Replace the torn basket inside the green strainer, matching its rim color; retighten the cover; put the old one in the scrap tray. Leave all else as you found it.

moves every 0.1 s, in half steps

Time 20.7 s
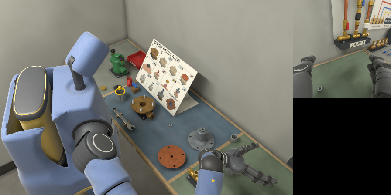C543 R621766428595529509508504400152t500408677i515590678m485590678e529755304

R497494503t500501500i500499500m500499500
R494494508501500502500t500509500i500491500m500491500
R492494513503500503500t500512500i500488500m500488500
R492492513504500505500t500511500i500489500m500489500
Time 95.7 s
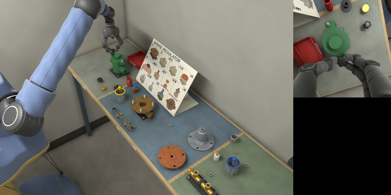C543 R439769660499600500404499471020t500476675i515516676m485520678e431641552

R498494507502394499500
R497494505502394499500m500465483
R497494505502398499500
R497494505502402499500e482496508
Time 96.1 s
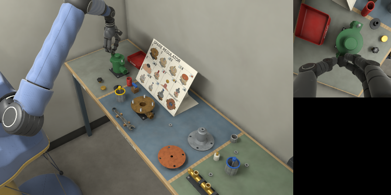C543 R439769660499600499453499412020t500476675i515516676m485520678e421635553

R495494504502402499500e497504505
R495494504502404499500e503506503
R495494504502404499500e501506504
R494494502502404499500e503506503
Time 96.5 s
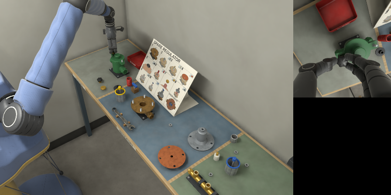C543 R439769660500600499523499403020t500476675i515516676m485520678e420635553

R494494502502404499500e503506503
R494494502500404500500e504508505
R494494500501404502500e504508505
R494494500501402502500e505508503
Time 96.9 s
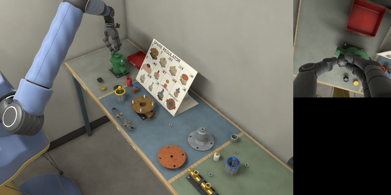C543 R439769660500600499582500443020t500476675i515516676m485520678e420634553

R496494499500402500500e505508503
R496494499500404500500e506508504
R496494499501404502500e506508504
R497494499501430502500
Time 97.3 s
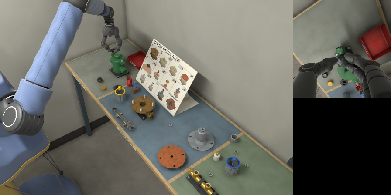C543 R438769660500600500599500512020t500476675i515516676m485520678e420634553

R497494499500468500500e504508505
hold
hold
Rt500536482i500474488m500467484
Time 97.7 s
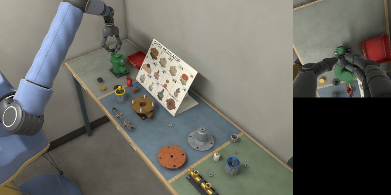C543 R438769660501600500596499526020t500475675i515516676m485520678e420634553

Rt500518493i500487495m500483494
R497492499t500499500i500500501m500499500
R497490499t500498500i500501500m500501500e511512503
R497488499501504502500t500498500i500503500m500503500e513512502
R497486499501522502500t500497499i500503499m500503499e513510502
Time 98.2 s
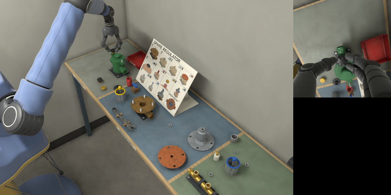C543 R439768660500600500597500525025t500472676i515518677m485522678e422635552

R497484499500546500500t500494500i500511500m500509499e518514503
R497490499499576498500t500494501i500511501m500508500
R498494501500600500500t500498501
R497496503500610500500
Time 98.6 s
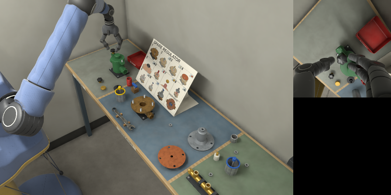C543 R438765660500600500596500473040t500467676i515528678m485530678e428638551

R498498501500610500500
R496500499500610500500i500501500
R497498499499612498500
R496498501497612499500
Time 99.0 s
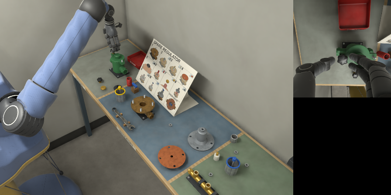C543 R439765660500600501543501410040t500468676i515530678m485531678e438646551

R496498501498610501500
R498500501500608500500
R497498499500606500500
R496498499500606500500e518538511
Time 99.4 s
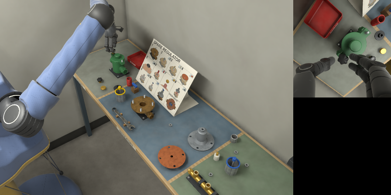C543 R439765660499600500464500407040t500468676i515530678m485531678e446655551

R496498501499606498500
R496498499497604499500
R497498499500602500500
R497500499500600500500
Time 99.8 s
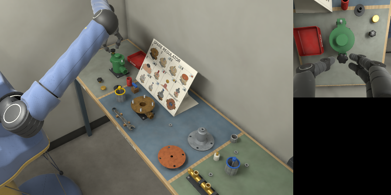C543 R439765660500600500408500460040t500468676i515530678m485531678e450662552

R497498499500600500500e510532512
R496498499500600500500
R496496499500602500500
R496498499498600501500
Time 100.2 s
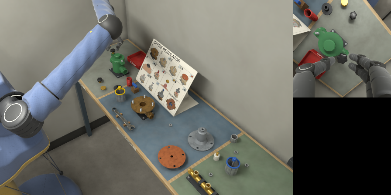C543 R439765660500600501406500535040t500468676i515530678m485531678e454668552

R496498501498598501500e499522511
R496500501499598498500e496510508
R496498499499598498500e497506505
R495496497500596500500e499506504
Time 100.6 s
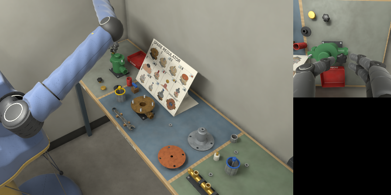C543 R439766660500600500454500589040t500468676i515530678m485531678e454671553

R497496499500596500500e499506503
R497498499500596500500e497506505
R496498501500596500500e496506506
R496498501500596500500e496504506
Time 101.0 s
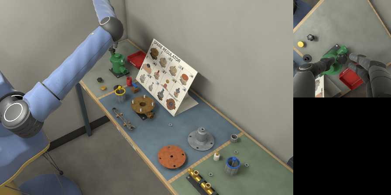C543 R439765660500600500525500597040t500468676i515530678m485531678e454671553

R496498499500596500500e496502506
R497502499500584500500e490488503
R497510499500568500500e486480502
R496506499500540500500e489486504
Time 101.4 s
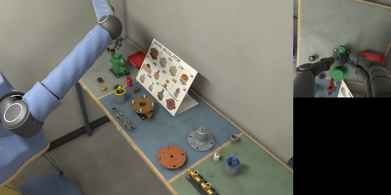C543 R439767660499600500577501564040t500468676i515530678m485531678e453668553

hold
hold
hold
R498502501t500504501i500495500m500495500e495500504
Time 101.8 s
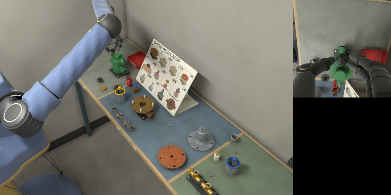C543 R439767660499600500581501559040t500468676i515530678m485531678e452667552

R498506501e491496505
R497504499t500504500m500495500e491494505
R497502499t500501500i500495500m500495500e490492503
Ri500495500m500495500e493498504
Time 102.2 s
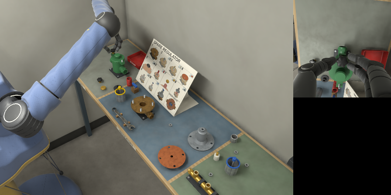C543 R438769660499600500580501559031t500471677i515525678m485525678e451664552

R498496501501498497500t500499500m500495500
R498496501502484499500i500495500m500495500
R497496499500466500500i500495500m500495500e499508504
R497498499500438500500m500500499
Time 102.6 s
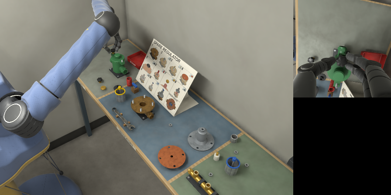C543 R439768660500600500572500569028t500470677i515520678m485520678e451663552

R496498499500414500500t500508498i500495498m500494498
R496496499500400500500t500525491i500483493m500483493e477472505
R497496499500396500500t500538482i500471486m500471487
R497496499500394500500t500540479i500468484m500468485e470468505
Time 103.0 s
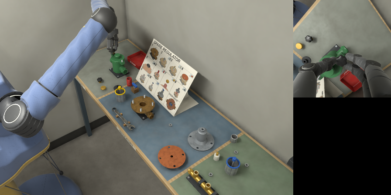C543 R439769660500600500510500599022t500474676i515519678m485518677e447658552

R498496501500394500500t500540478i500466483
R500494500500394500500i500467484m500469485
R500494500500396500500e465466503
R500494500502396499500
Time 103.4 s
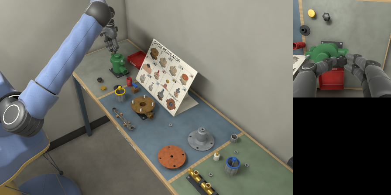C543 R438769660499600500436500577021t500475676i515519678m485517677e441650551

R501494502501394497500
R501494502499394498500e455470510
R501494502500396500500
R501494504500396500500e454472508
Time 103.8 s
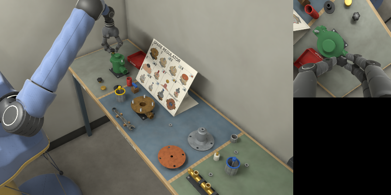C543 R438769660499600500400499508021t500475675i515519678m485517677e433642552

R501494504502394499500
R501494504501394497500
R501494504501396497500
R499494504502398499500
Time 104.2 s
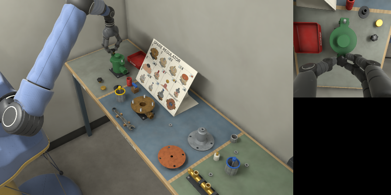C543 R438769660499600499425499434020t500475675i515519678m485517677e423636553

R499494504502402499500e481496506
R499494504502404499500e496504506
R499494504502406499500e501506504
R499494504502404499500e501506504
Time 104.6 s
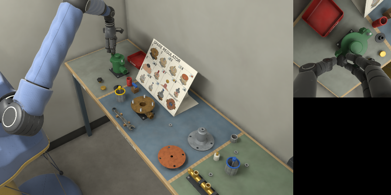C543 R439769660499600499488499401020t500475675i515519678m485517677e420635553

R497494505502404499500e503506503
R497494505502406499500e503506503
R497494505503404501500e503506501
R497494503503404501500e504506501
